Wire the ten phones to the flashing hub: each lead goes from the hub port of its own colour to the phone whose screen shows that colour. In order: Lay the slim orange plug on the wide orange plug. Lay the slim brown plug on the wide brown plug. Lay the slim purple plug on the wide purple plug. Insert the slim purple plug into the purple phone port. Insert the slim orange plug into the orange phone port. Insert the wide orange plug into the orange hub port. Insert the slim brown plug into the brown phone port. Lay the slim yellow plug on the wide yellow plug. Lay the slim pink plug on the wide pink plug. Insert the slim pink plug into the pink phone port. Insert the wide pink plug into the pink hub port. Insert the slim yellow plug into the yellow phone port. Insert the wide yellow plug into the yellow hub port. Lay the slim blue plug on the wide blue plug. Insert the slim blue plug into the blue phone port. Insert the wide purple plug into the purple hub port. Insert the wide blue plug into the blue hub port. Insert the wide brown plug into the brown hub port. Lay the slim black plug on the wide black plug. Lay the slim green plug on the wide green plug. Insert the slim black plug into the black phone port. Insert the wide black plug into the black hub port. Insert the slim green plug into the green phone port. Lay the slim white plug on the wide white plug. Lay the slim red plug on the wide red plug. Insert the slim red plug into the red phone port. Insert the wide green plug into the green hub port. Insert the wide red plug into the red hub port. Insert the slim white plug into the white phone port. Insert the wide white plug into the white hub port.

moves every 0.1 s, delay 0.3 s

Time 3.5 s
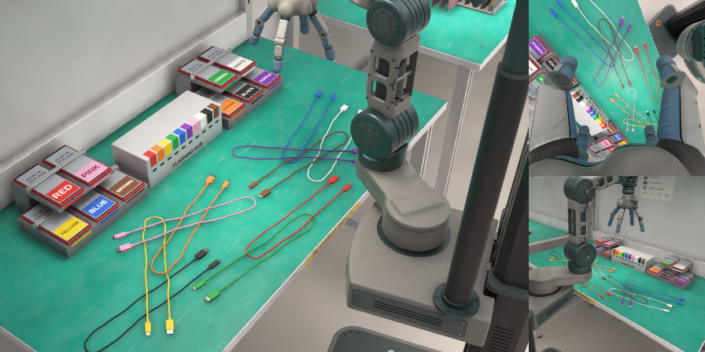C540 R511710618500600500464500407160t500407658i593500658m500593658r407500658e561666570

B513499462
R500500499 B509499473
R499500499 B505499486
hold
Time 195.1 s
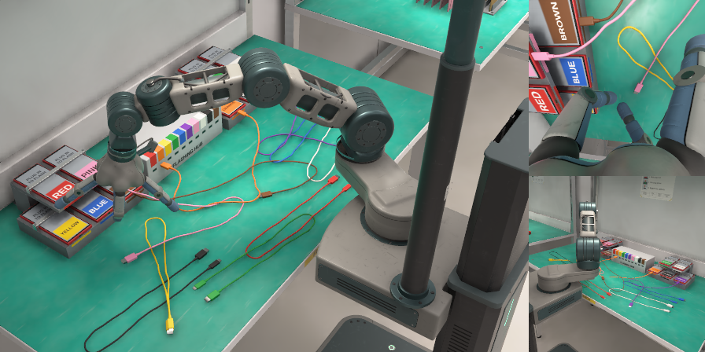C540 R414774543483598495525500403001t500490655i624500638m500510655r376500638e495698563

R500502491500491500500t500496502i503500497m500506503r497500497
R499501496i506500495m500506504r494500495
R500500499499499500500t500496502
hold
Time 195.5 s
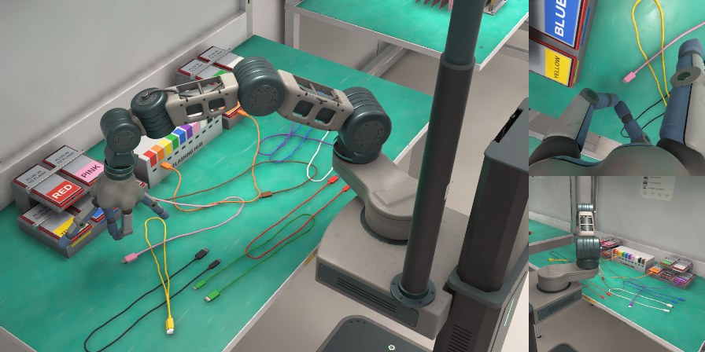C540 R415777532485598490558501418000t500491655i619500642m500507654r381500642e492700560

R500500500
hold
hold
hold
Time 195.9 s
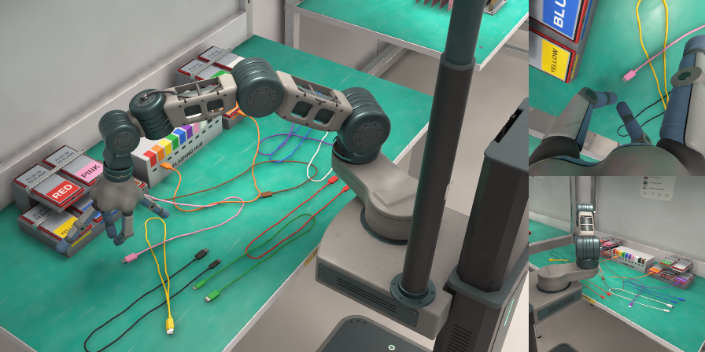C540 R415777530486598488562500422006t500488657i624500638m500512657r376500638e492701560

R507509505
R513519509500501500500
R514529511500502500500
R511534508
R506530504
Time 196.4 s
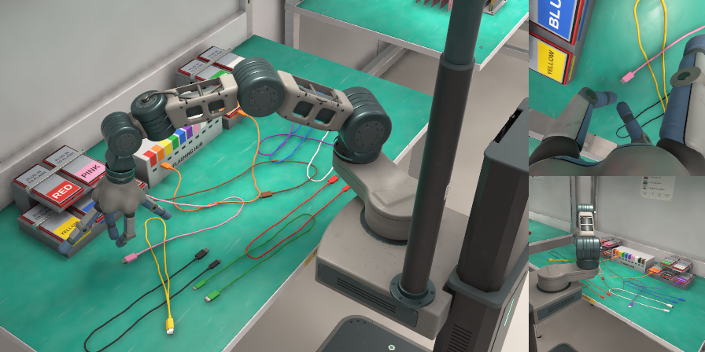C540 R417780531486598489562500422006t500487657i624500638m500513658r376500638e492701560

R502520502
R500512500
R500507499
hold
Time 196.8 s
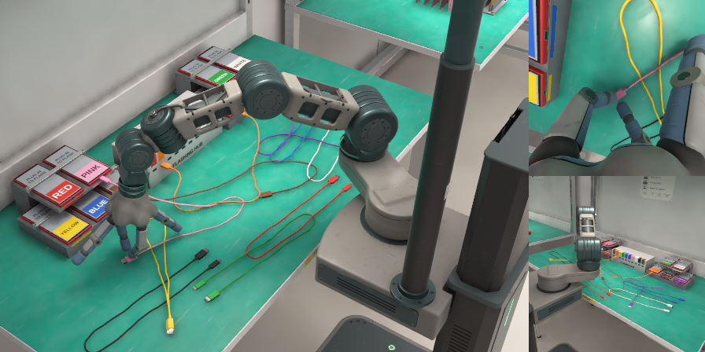C540 R420792534485598489561500421006t500487657i624500638m500513658r376500638e495703562

hold
Rt500505498m500492496
Ri498500502r502500502
Ri497500503m500492496r503500503
R500501500t500503498i496500504m500494497r504500503
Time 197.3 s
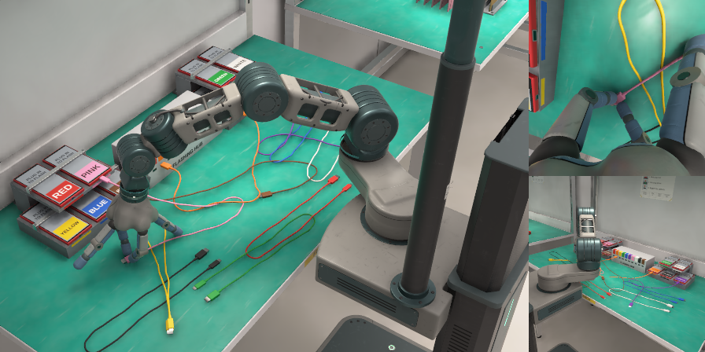C540 R420795534485598489561500421006t500487657i624500638m500512658r376500638e494705562

Rt500504498m500493497r503500503
Ri497500503m500492496r504500503
Rt500505497m500491495r505500504
R500499501500501500500t500506497m500490494r504500503
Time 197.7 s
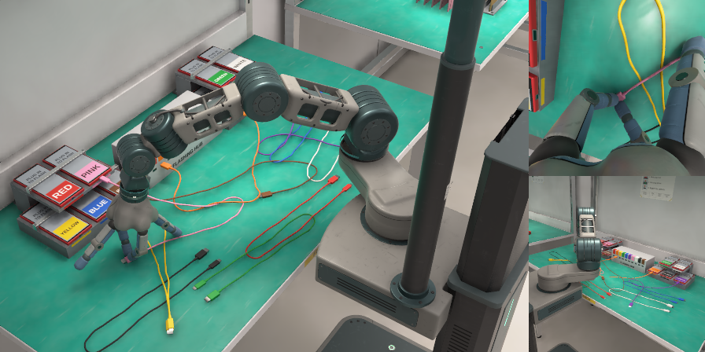C540 R420795534485598489561500421000t500491656i622500640m500508655r378500640e494705562

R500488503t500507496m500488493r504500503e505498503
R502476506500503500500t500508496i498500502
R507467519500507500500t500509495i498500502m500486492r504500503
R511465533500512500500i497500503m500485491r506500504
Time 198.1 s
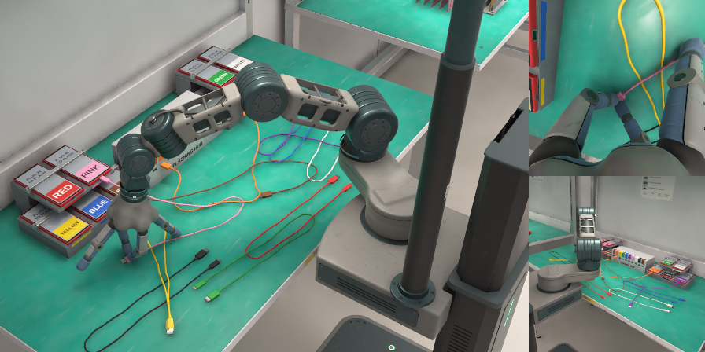C540 R420795534486598489561500421000t500491656i620500641m500508656r383500644e494705562

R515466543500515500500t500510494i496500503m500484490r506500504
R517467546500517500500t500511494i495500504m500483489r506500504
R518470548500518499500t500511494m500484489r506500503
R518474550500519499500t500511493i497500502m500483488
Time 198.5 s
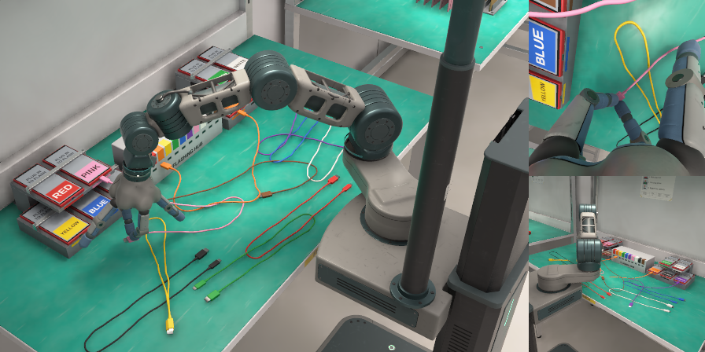C540 R423782542484598491552500415000t500491656i618500644m500507656r388500648e500698566

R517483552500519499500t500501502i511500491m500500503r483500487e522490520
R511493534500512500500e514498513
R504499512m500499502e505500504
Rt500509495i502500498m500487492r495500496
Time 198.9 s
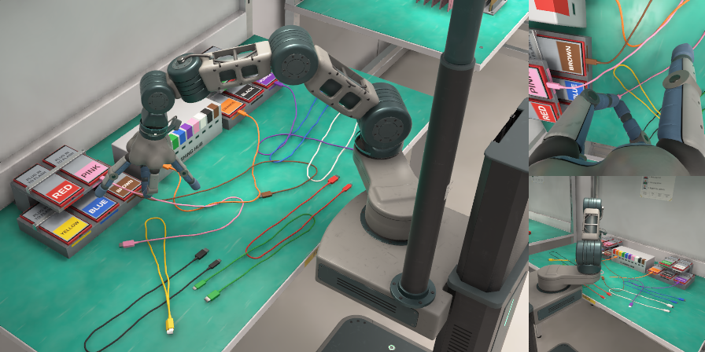C540 R429771559482598494532500405000t500492655i613500647m500506655r394500652e511690575

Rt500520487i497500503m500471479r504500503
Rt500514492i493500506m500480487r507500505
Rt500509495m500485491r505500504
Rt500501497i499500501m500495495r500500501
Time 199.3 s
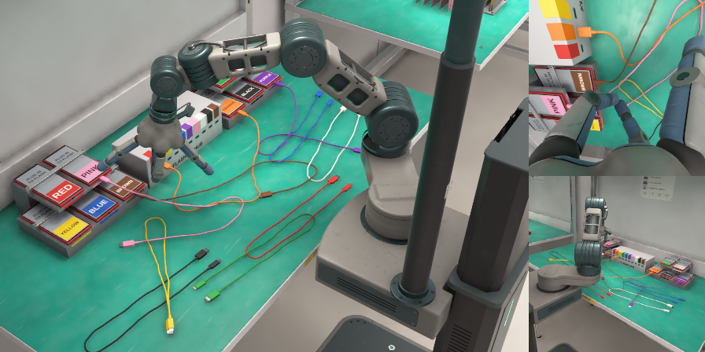C540 R433768571482598497518500402000t500492658i623500639m500507658r377500639e515689578

Rt500489500i504500496m500510499r495500497
Rt500484501i506500494m500518501r494500495
Rm500517502
Ri503500497
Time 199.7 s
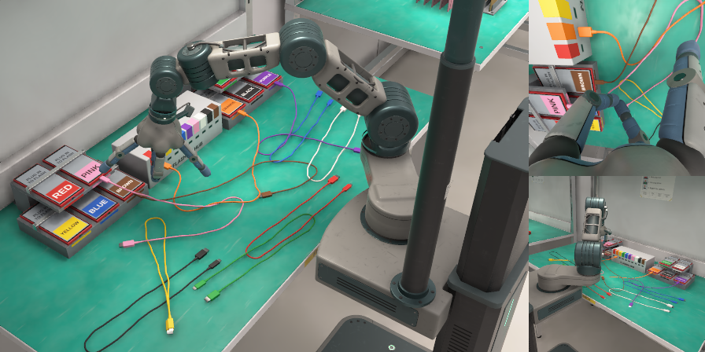C540 R433768571482598497518500402000t500493657i618500644m500506657r383500643e515689578

Rt500498500m500504500
Rm500501500r499500499
R501498499
R504490497m500499500
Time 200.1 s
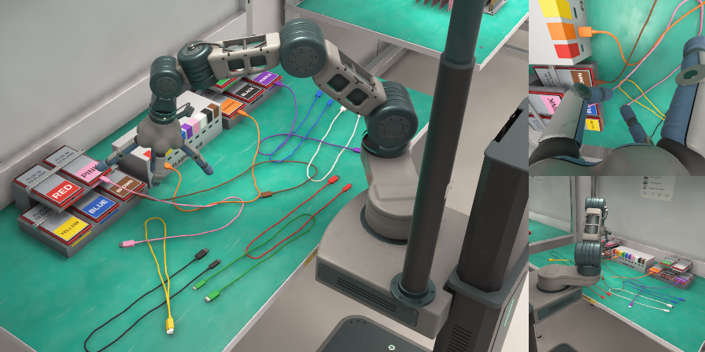C540 R433768571482598497518500402027t500477658i623500638m500523658r377500639e515689578

R509484494500500498500t500501500
R517484488501500494500
R522488484502500491500
R524493482502500490500
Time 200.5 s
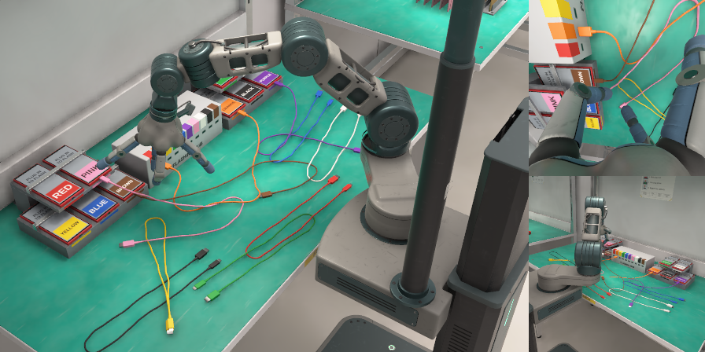C540 R434765570482598497518500402028t500476658i624500638m500524658r376500638e516688578

R521496485501500490500
R514498489501500492500
R508499494
R504500497500500498500
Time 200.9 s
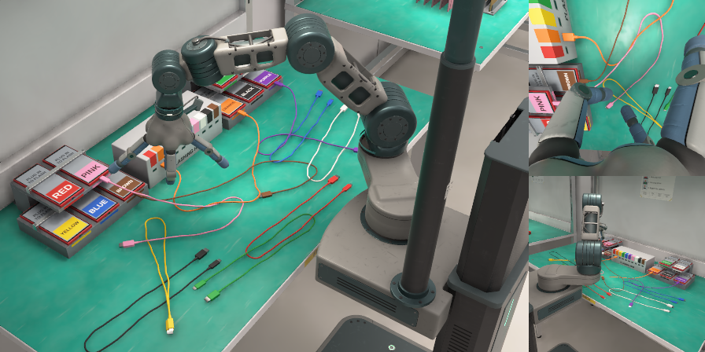C540 R443761564494600499518500402027t500477658i624500638m500523658r376500638e518684575

hold
R500500500
hold
hold
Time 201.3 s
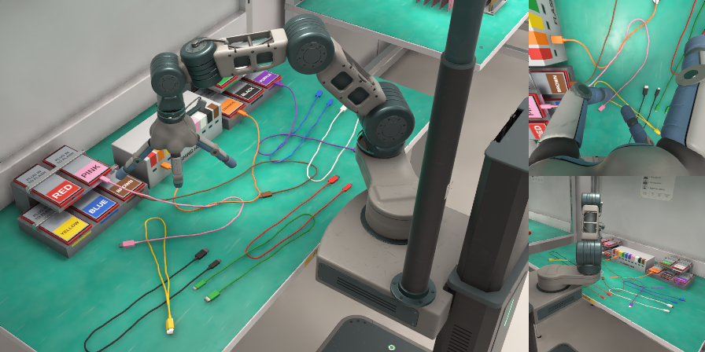C540 R447760561499600500518500402027t500477658i624500638m500523658r376500638e517684573

hold
R492504496500499501500t500503500m500498500
R482509491500498502500t500505500m500490500
R472513486500497504500t500505500m500495500
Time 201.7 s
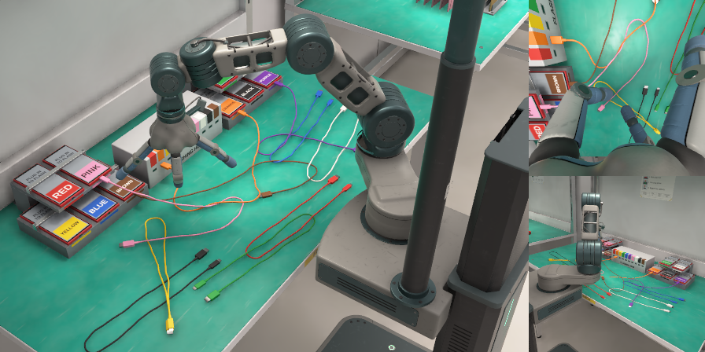C540 R447760561500600500518500402027t500477658i624500638m500523658r376500638e517684573

R466516483499496505500t500505500m500495500
R462518481499496506500t500505500m500496500e473520490
R459519480499496506500t500504498m500493497e472523489
R459519480498495507500t500513493i498500502m500479489r503500503
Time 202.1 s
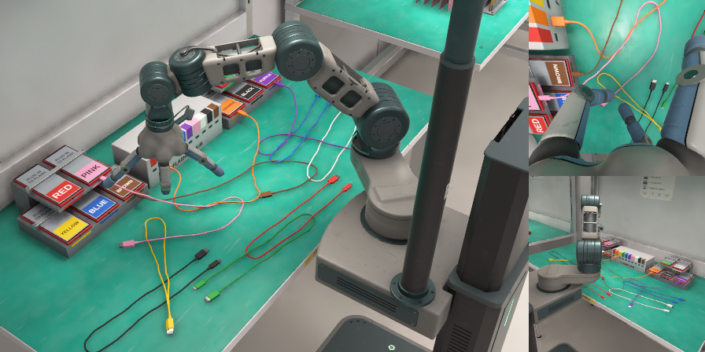C540 R438764557496600499521500402016t500482658i624500638m500517658r376500638e512686571

R460519480498495507500t500505498i500500501m500493497r501500500
R466516483499496506500t500509495i498500502m500487492r503500503
R474512487499498504500t500503499i493500506m500496498r507500506
R483507492499499503500t500496502i501500500m500504503r499500499
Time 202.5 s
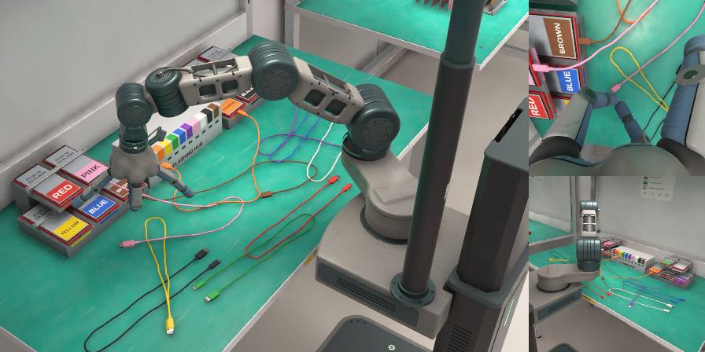C540 R421772548488599496528500404000t500491654i623500639m500506653r377500639e500695567

R490504496499499502500t500497502i498500502m500503502r499500499
R495502498t500497502i504500496m500506503r495500495
Rr497500497
R500500500500500501500
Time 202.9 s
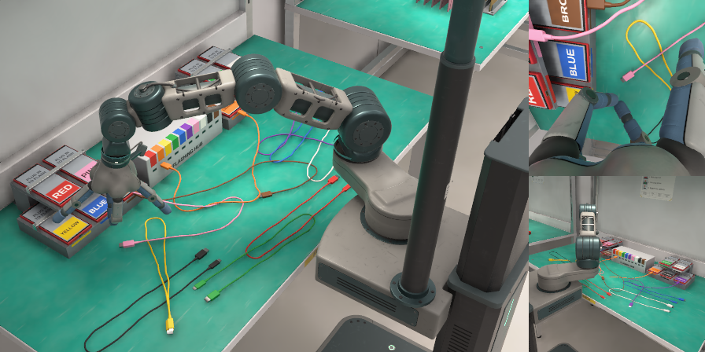C540 R411777543484599495531500405000t500489656i621500641m500508655r380500642e491701563

hold
hold
R505514501500499500500
R510527503
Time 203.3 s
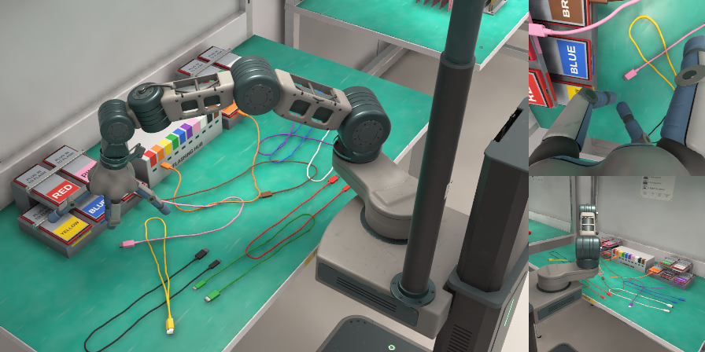C540 R410777543483598494531500405006t500487657i623500638m500512657r376500638e491702563

R513532504500499500500
R513529504
R512524504e506507503
R509516503e507507503
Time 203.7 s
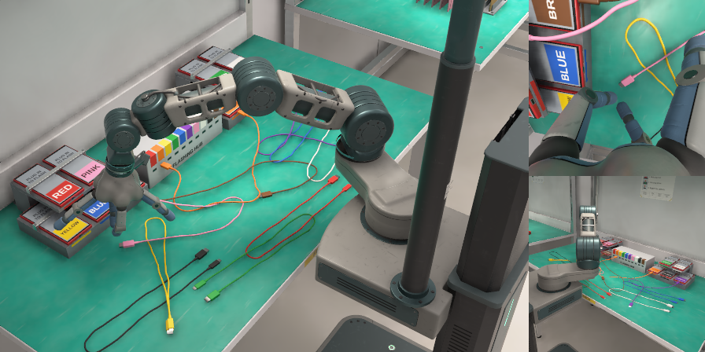C540 R412783543483598494532500405006t500487657i624500638m500512657r376500638e492703564

R505510502
R501506500
hold
R500501500
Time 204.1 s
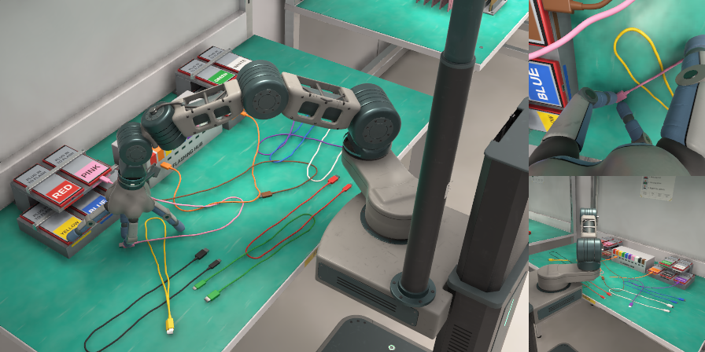C540 R417793545483598494533500405006t500487657i624500638m500512657r376500638e495706565

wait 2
Rt500504500m500496500
hold
Rt500499500m500496500
Rm500494500
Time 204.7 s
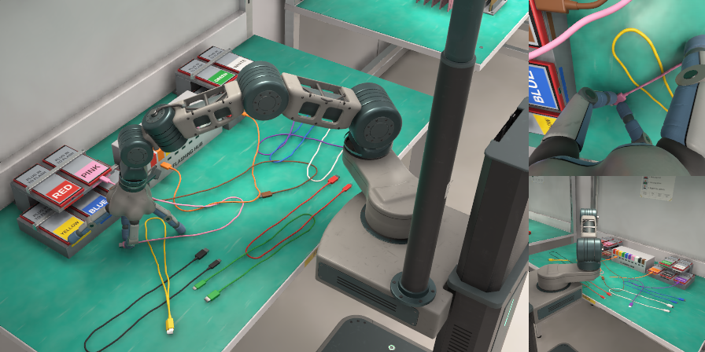C540 R417795545483598494533500405006t500487657i624500638m500512657r376500638e495706565

Rt500508496i500500501m500490494r501500501
Rt500520489i498500502m500473481r505500504
Rt500529480i494500505m500462465r507500506
Rt500529478i493500506m500459462r507500505
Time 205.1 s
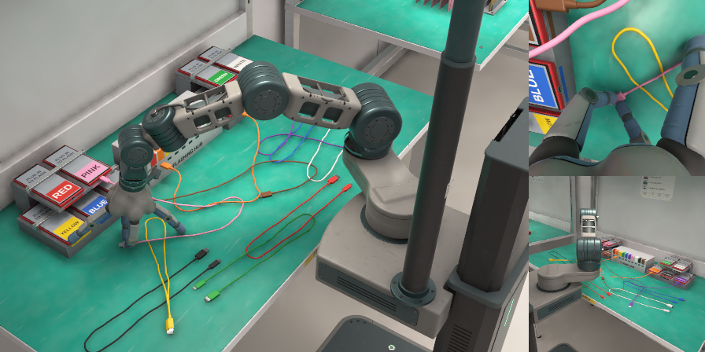C540 R417794545483598494533500406003t500488657i624500638m500509658r376500638e495706565

Ri493500505m500459461r507500505
Ri493500505r507500505
Ri493500505r507500505
Rt500529478i493500505r507500505
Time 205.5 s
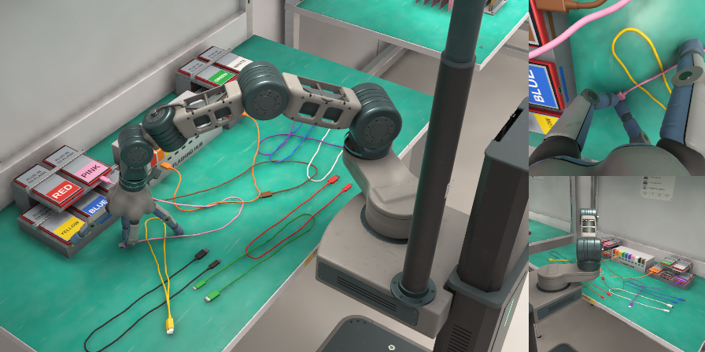C540 R417795545483598494533500405000t500491656i619500643m500507657r383500644e495706565

Ri493500505r507500504
R499499500i493500505r507500504
R499489500i493500505r507500504
R499476501
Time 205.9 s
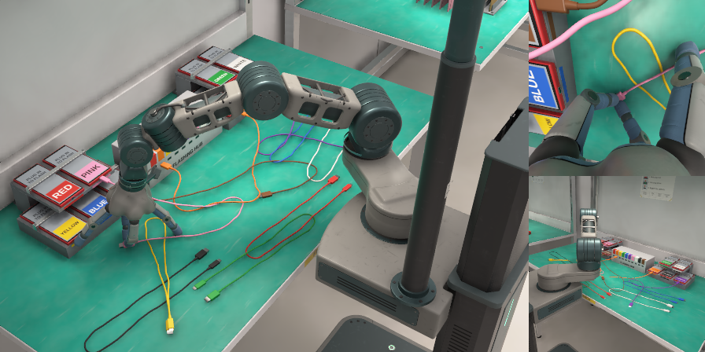C540 R417795545483598494533500405000t500491656i616500644m500507657r390500649e495706565

R502462503t500525482i493500504m500464469r506500503
R504455507500502500500t500520487i493500504m500471477r508500504
R510462523500507500500t500515491i493500504m500477484
R516474539500512500500t500518489i492500504m500473480r504500502
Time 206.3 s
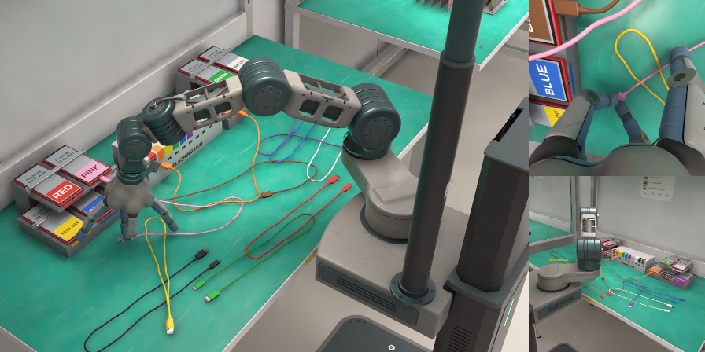C540 R417788545483598494532500405000t500491656i609500649m500507657r399500654e495704565

R521485550500515500500t500521486i493500504m500469476r501500500e526488522
R523492552500516499500t500517490i493500503m500476482e525492522
R523495552500517499500t500514492m500480486
R522495553500517500500i498500501r499500500
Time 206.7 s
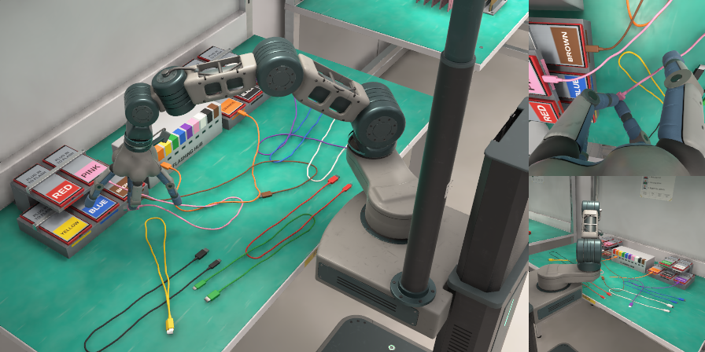C540 R422773557482598496520500402000t500491656i600500654m500507657r405500657e502695570

R523495553500516500500i501500500r498500500
R523495553500516499500
R522496553500517499500r499500499
R522496553500517499500e519498518
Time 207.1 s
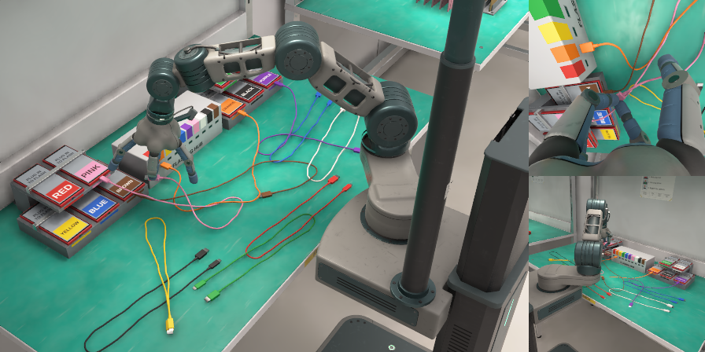C540 R431771580481598501496500400000t500492656i595500656m500508657r405500657e513691579

R523495554501517500500e518500517
R523494553501516500500
R522495552500516500500
R520496552500516500500
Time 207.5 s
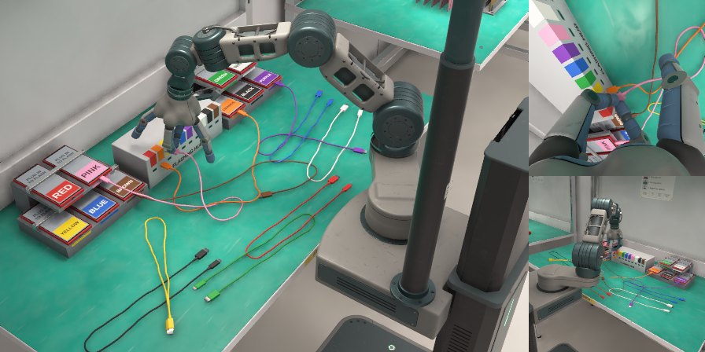C540 R440769600482598504474499403000t500492656i597500656m500508657r404500656e521688588

R513499547500513500500
R504501539500510499500
R495504525501506499500
R490505514
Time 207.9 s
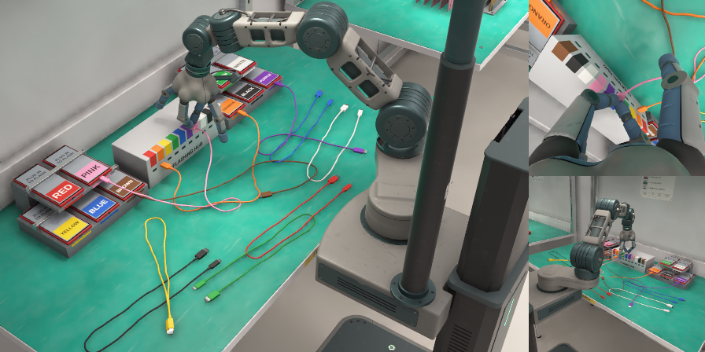C540 R450767626484598509450500414000t500492656i597500656m500508657r403500656e526688595

R491504506t500515491m500477484
R494502503t500513492m500479486
hold
R499500500
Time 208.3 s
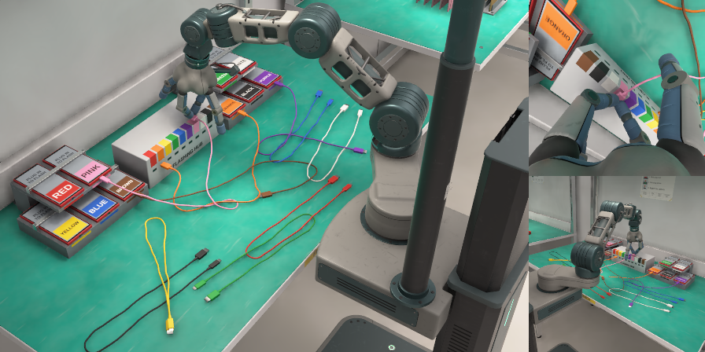C540 R448769635485598510444500417000t500492656i597500656m500508657r403500656e523691600

hold
hold
R500504500499500501500
R500508500500500502500
R502507500503500506500
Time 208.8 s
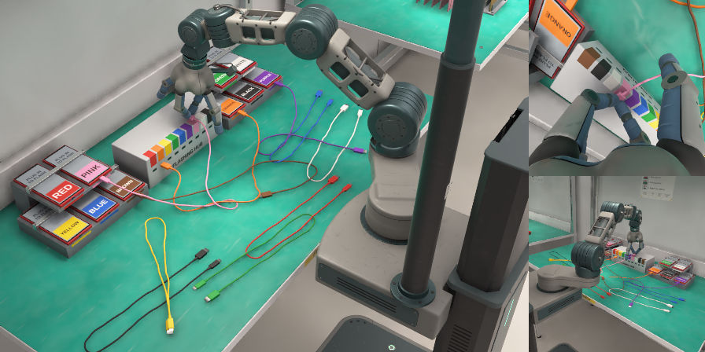C540 R446769636485598511444501417000t500492656i597500656m500508657r403500656e521692601

R503504498507500510500e524497490
R503504497509500512500t500517490i501500500m500475482r499500500e525494487
R504505497509500512500t500520487m500471478e524493487
R503505497509500512500t500523485m500467474
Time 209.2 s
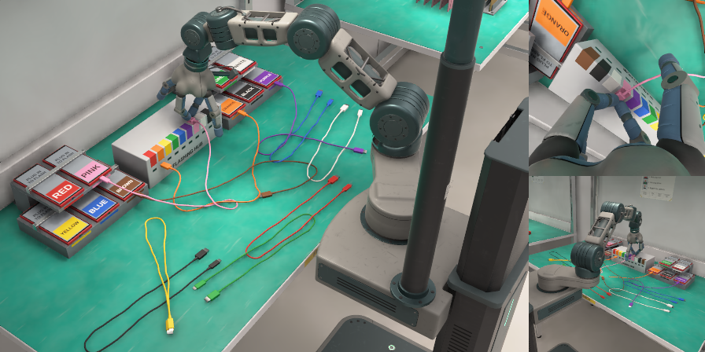C540 R446771636483598511444499417000t500492656i597500656m500508657r403500656e524691601

R503505498508500512500t500525482m500464469
R502505499505500507500t500528479i501500499m500460464
Rt500529478m500459462
R501504500500500500500
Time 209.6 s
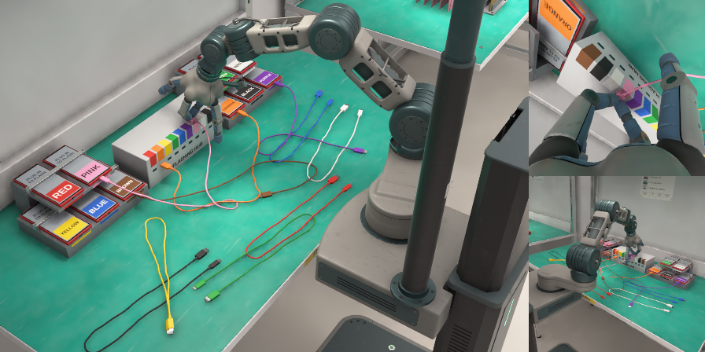C540 R447771635464590525444500417000t500492656i598500656m500508657r402500656e534689595

Ri499500500
hold
hold
R507497495
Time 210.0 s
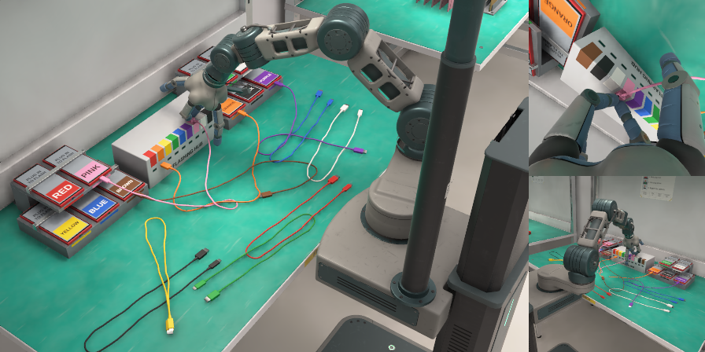C540 R447771635457586529444499417000t500492656i598500655m500508657r402500656e538688593

R515492490500500499500
R525492483500500499500t500527480m500461465r501500501
R532499477t500523484i497500502m500467473r504500502
R531512478499500498500t500517489i495500502m500474481r506500502
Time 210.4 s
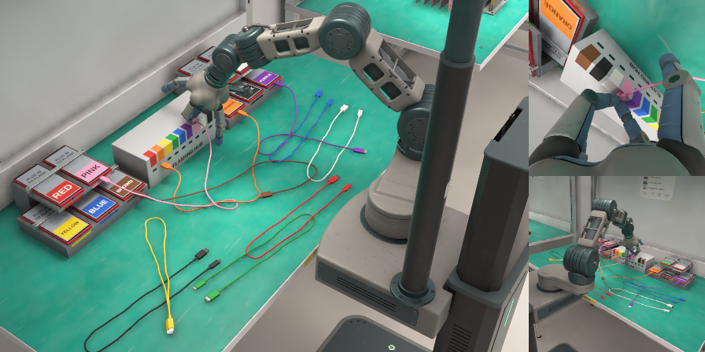C540 R448771635457586528444499417000t500492656i597500656m500508657r402500656e539687593

R525521483498500497500t500514492i497500501m500480486r503500501
R513527491498500497500i500500499r499500500
R503526498i502500499r497500499e493510502
R499520501i503500499m500479486e494511502
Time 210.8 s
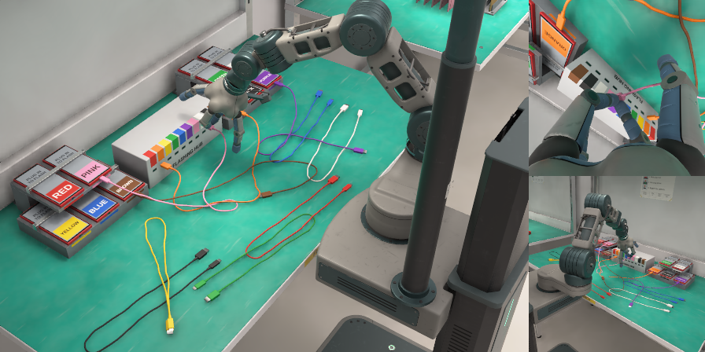C540 R462772626459587528444500417000t500492656i594500657m500508657r407500657e548681587

R499512501r498500499
R500505500
hold
R500501500
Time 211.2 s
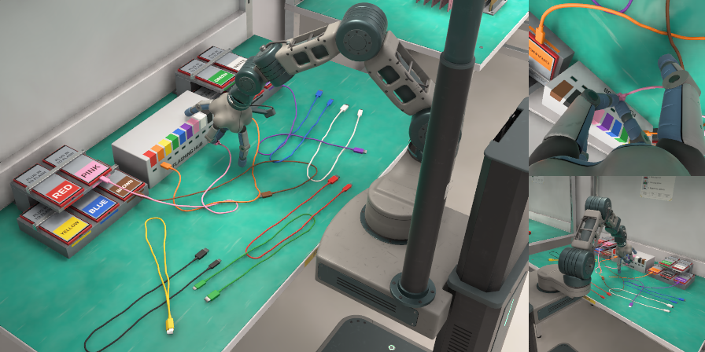C540 R464782625461588527444500417000t500492656i596500656m500508657r404500657e547684587

hold
hold
hold
R491500507498499501500
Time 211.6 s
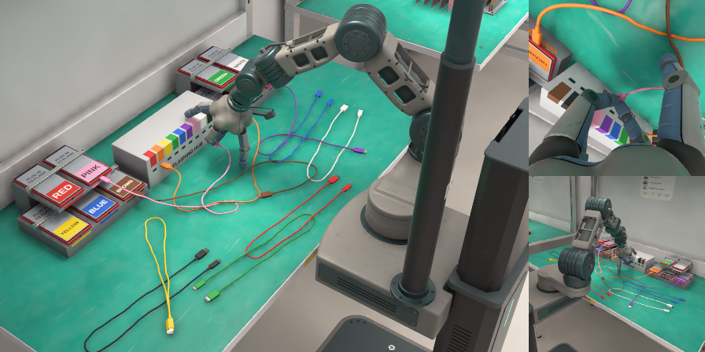C540 R464783624461588527444500417000t500492656i597500656m500508657r403500656e546685588

R482500514496498502500
R482501514496498502500
R488500508
R493499504
R495500504
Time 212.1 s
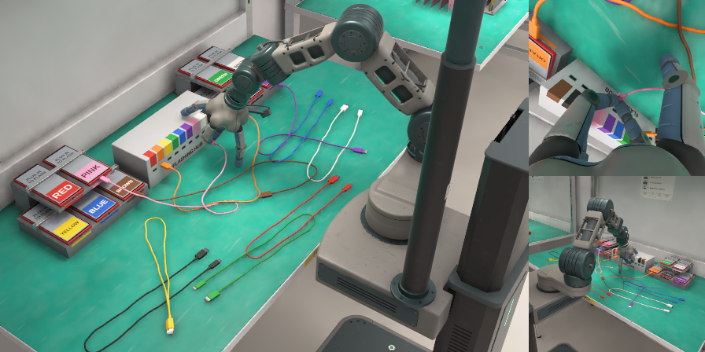C540 R460783627459588524445497417000t500492656i597500656m500508657r403500656e544687591

R497500503
Rt500515491i501500500m500476484
Rt500518488m500472479
Rt500521486m500468475
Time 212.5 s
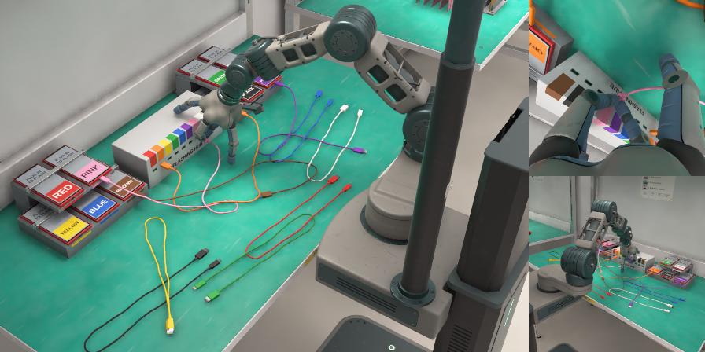C540 R456783629459588522446495416000t500492656i597500656m500508657r403500656e541688593

Rt500525481m500462467
Rt500528478m500459462
Rt500529477m500458460
hold
hold
